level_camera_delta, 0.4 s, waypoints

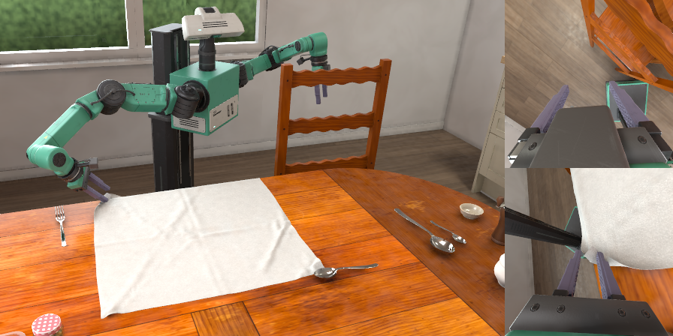R -434 779 1352, 43 75 50, 2 54 -84, 30. L 310 636 1948, 17 99 -3, -41 4 -91, 80. Camera 1552, 2 45 90, 100 -4 0

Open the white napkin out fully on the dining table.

R487502504500500500501 L500499498500500500500
